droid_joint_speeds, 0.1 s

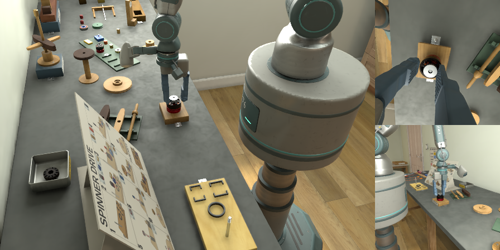R joints 16 38 133 0 9 76, 393 -103 67, -1 0 -100, 100 -3 -1, 38. Torso joints 260. Base. Camera 501 797 704, -14 -76 -64, -99 17 2

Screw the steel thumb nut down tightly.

[-0.03, -0.01, -0.01, -0.01, 0.03, -0.48, 0.58, 0.000, 0.000, 0.000, 0.00]
